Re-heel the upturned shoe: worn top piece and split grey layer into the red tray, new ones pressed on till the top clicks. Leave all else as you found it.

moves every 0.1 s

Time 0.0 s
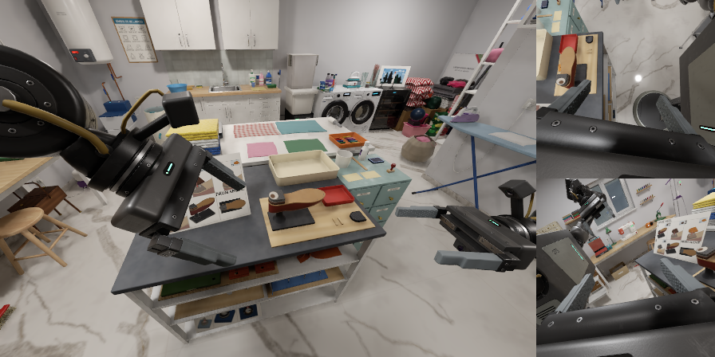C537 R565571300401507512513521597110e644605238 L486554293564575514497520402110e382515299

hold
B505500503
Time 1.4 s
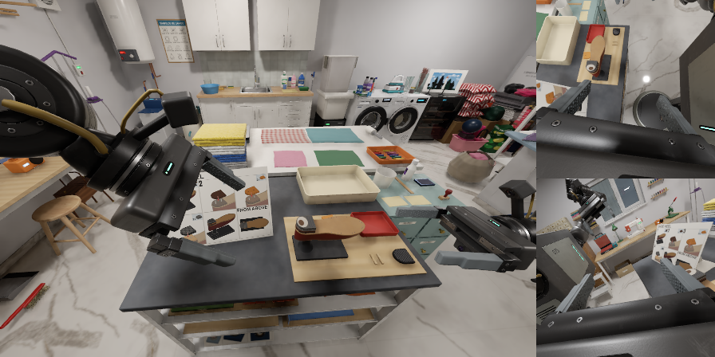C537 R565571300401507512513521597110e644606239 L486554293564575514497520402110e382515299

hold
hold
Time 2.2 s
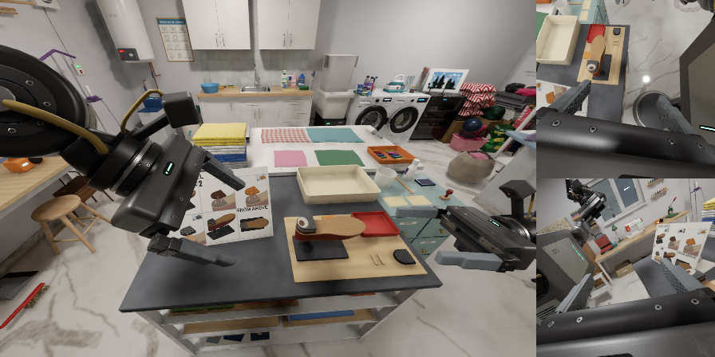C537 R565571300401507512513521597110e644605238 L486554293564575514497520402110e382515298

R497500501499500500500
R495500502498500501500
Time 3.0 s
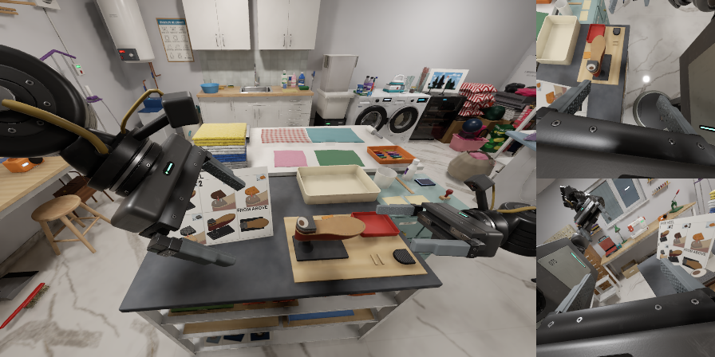C537 R557572305401505509510533594110e641609248 L486554293564575514497520402110e382515299

R478501508493497501500e491505525
R475501509492497501500e490505528
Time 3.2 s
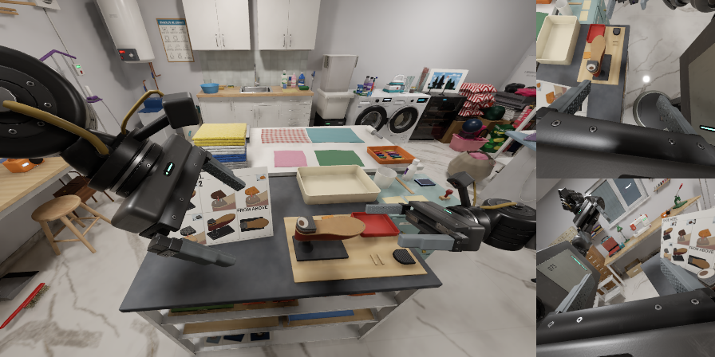C537 R552572306400505506507538592110e639610253 L486554293564575514497520402110e382515299

R472500509491497500500
R469500508490496499500
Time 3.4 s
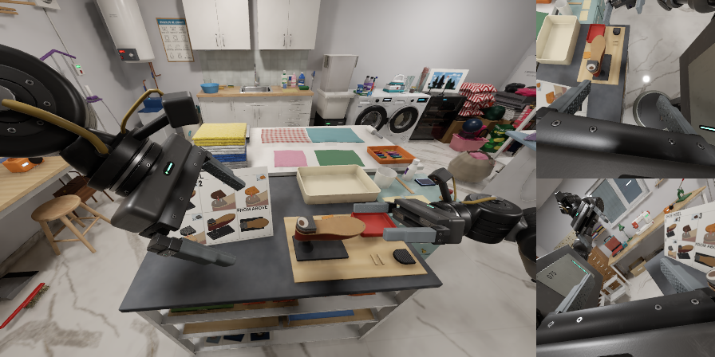C537 R546572308400505503505544589110e637610259 L486554293564575514497520402110e382515299

R466500506489495498500
R463500504488495497500
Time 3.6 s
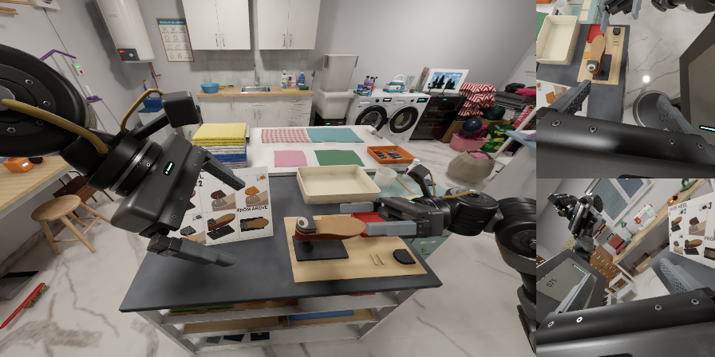C537 R539572310400507499502552586110e634610267 L486554293564575514497520402110e382515299

R460501502487495496500e482494540
R457502499487494494500e482489541
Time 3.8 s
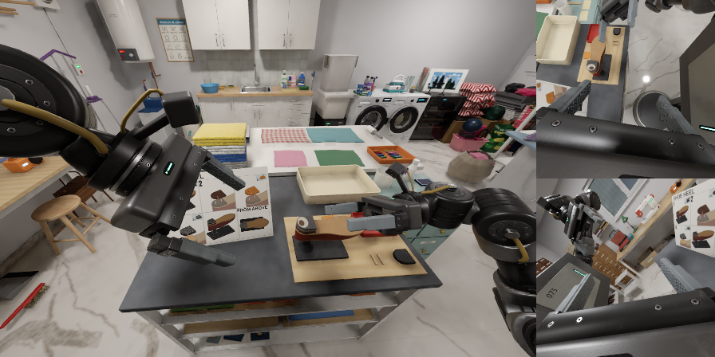C537 R530573310401510494501560580110e630609276 L486554293564575514497520402110e382515298

R456503496487494492500e481484543
R456504494487494490500e479480544
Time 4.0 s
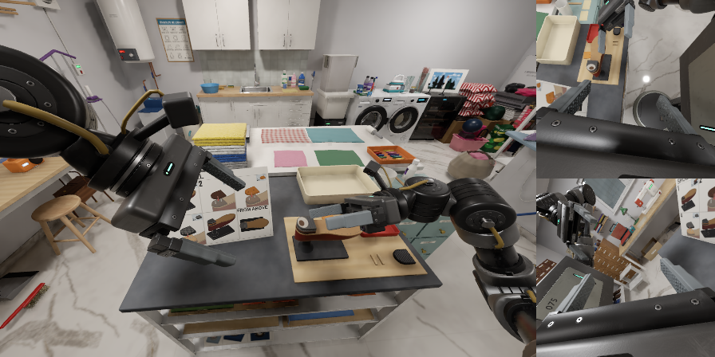C537 R521573309402515488501567574110e626606285 L486554293564575514497520402110e382515299

R457507492488495488500e478475544
R459509490489496486500e478470542
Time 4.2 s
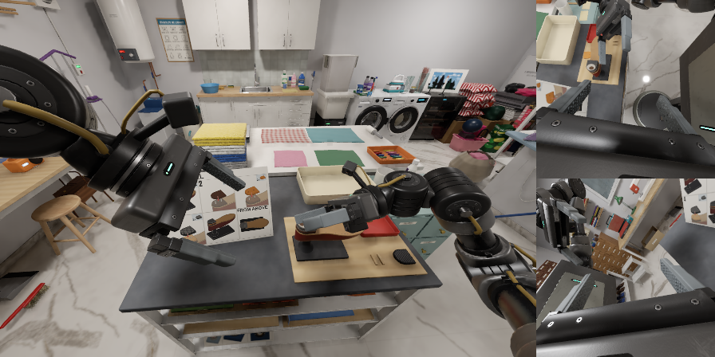C537 R511575307404522482504573568110e622601294 L486554293564575514497520402110e382515299

R462512488490497484500e477466540
R466516488492499482500e476460538
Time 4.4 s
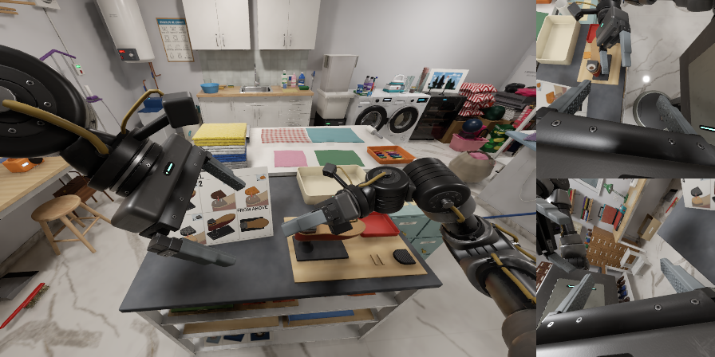C537 R504578305408532479512577563110e617595303 L486554293564575514497520402110e382515298

R470520489493500480500e475456536
R476523491495502479500e478452531
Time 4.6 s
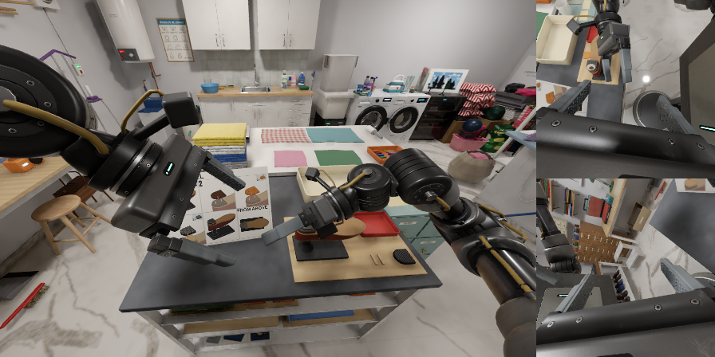C537 R497582303413544477523577559110e612586311 L486554293564575514497520402110e382515299

R482526494497505478500e477449527
R489528498499507478500e478447522
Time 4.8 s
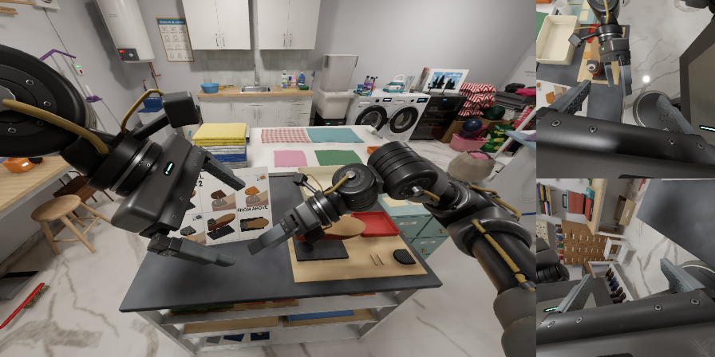C537 R494588302420557479538573557110e607576316 L486554293564575514497520402110e382515298

R495529503500509477500e477446518
R502528508502510478500e478446513
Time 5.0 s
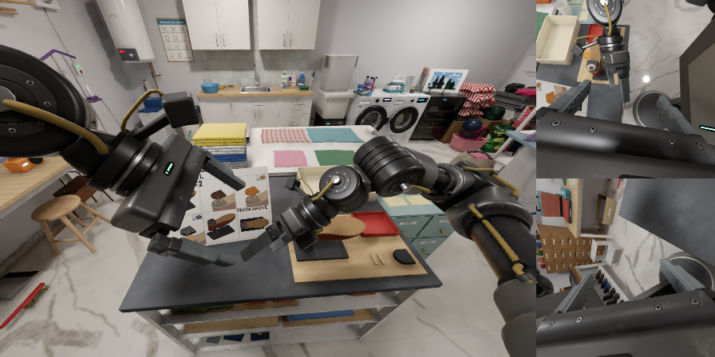C537 R493594303429569484553566554110e603564320 L486554293564575514497520402110e382515299

R508526513504512479500e479443508
R514524517506513480500e481445504
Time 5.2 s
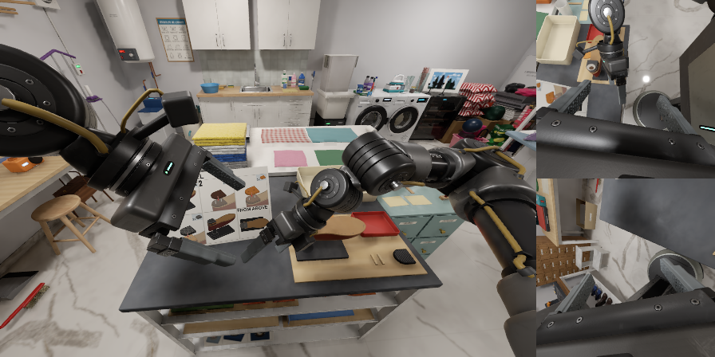C537 R495600306439579492566556550110e598553322 L486554293564575514497520402110e382515298

R519521522507514481500e481447500
R524518525508515482500e482449497
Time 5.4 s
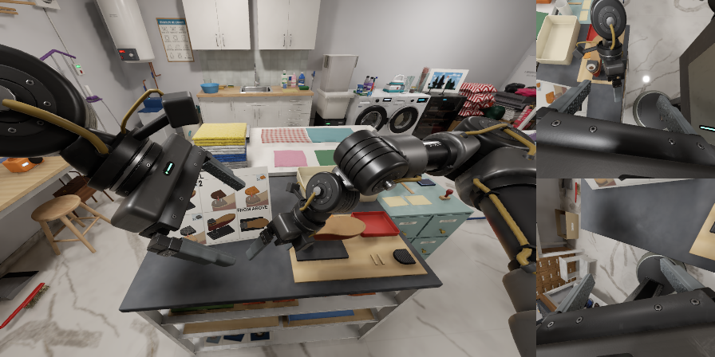C537 R500604311450587502578543545110e595542323 L486554293564575514497520402110e382515299

R527512528509516484500e483450493
R530508530510516486500e484454490
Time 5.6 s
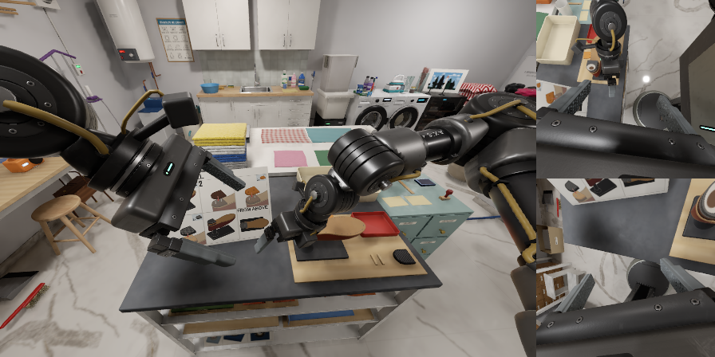C537 R506607317461591513587532538110e591532321 L486554293564575514497520402110e382515299

R531503531511515487500e485457489
R532499530511515488500e486460488
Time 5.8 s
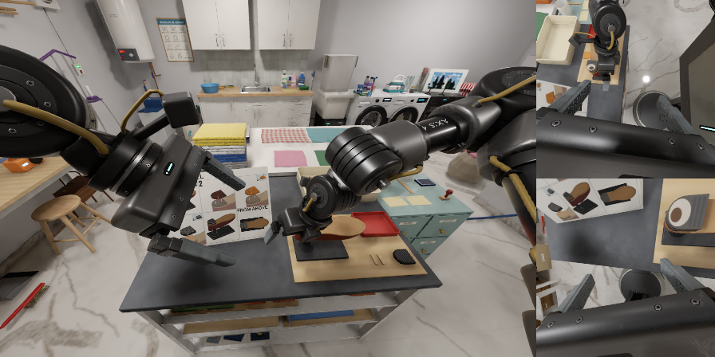C537 R512607323472593524593521530110e589523319 L486554293564575514497520402110e382515299

R531496528511514490500e487464487
R531493526511513492500e489468486
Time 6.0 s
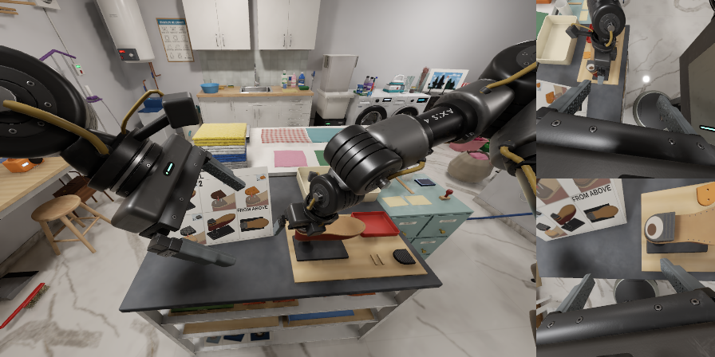C537 R519606329481592533597513522110e586516316 L486554293564575514497520402110e382515299

R529490524510512493500e491471486
R526490521509510494500e491476487
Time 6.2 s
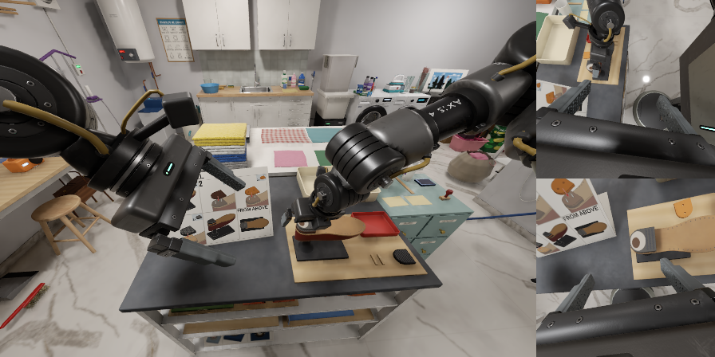C537 R525604334488590541599507514110e585510313 L486554293564575514497520402110e382515299

R522490517507508495500e492480488
R518491514506507496500e493484490
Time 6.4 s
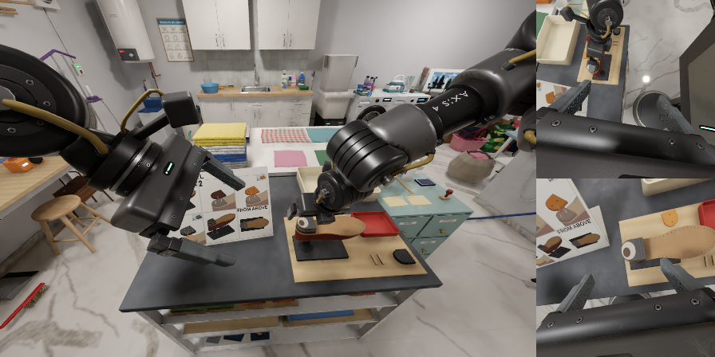C537 R529602337493589546600503509110e583505311 L486554293564575514497520402110e382515299

R515492511505506497500e495488493
R511494507504504498500e496492495
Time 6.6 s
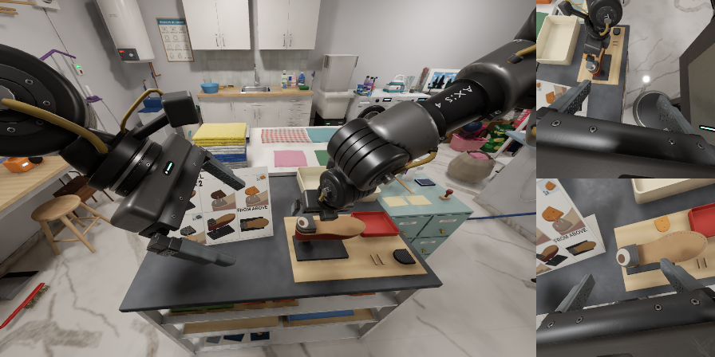C537 R532600340497587549600501505110e582503309 L486554293565575514497520402110e382515299

R506496504503502499500e497495497
hold
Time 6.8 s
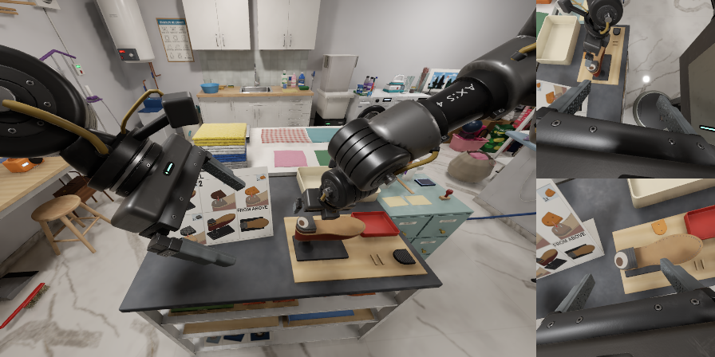C537 R533600340498586551600500504110e582502309 L486554293564575514497520402110e382515299

hold
R500500500
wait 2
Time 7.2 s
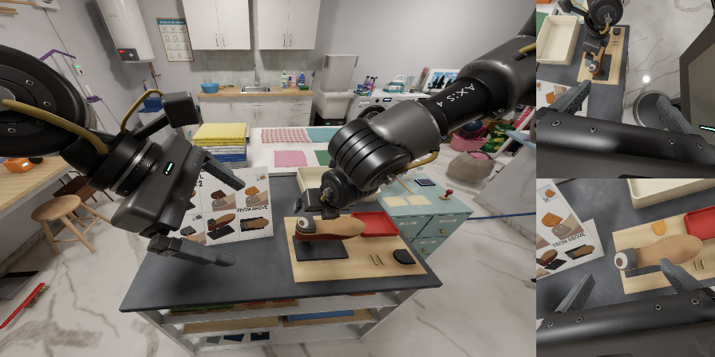C537 R533600340498586551600500504110e582501308 L486554293564575514497520402110e382515299

R498511504499500500486
R497521509
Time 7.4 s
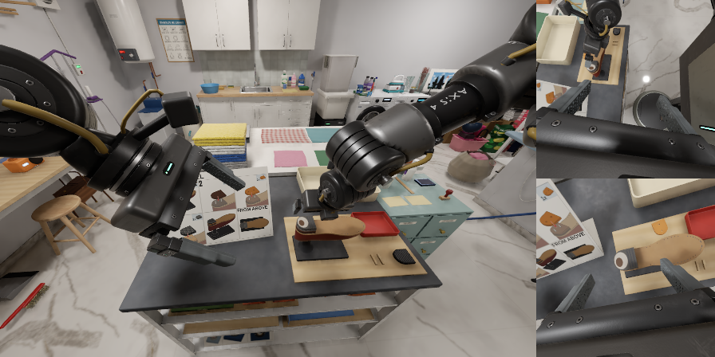C537 R533603341498587550600500504108e581503310 L486554293564575514497520402110e382515299

R496527512
R497525511
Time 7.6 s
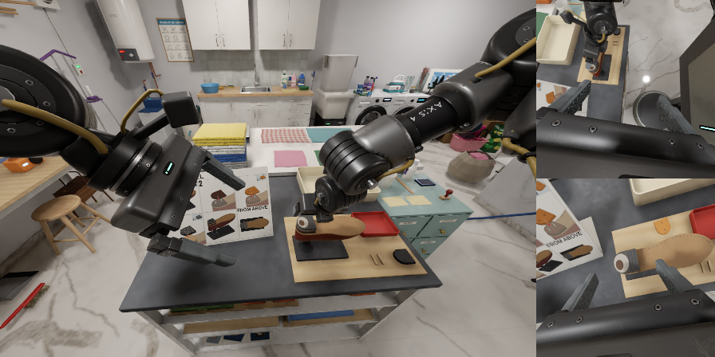C537 R532608344498587550600500504096e580508313 L486554293564575514497520402110e382515298

R498516506
hold
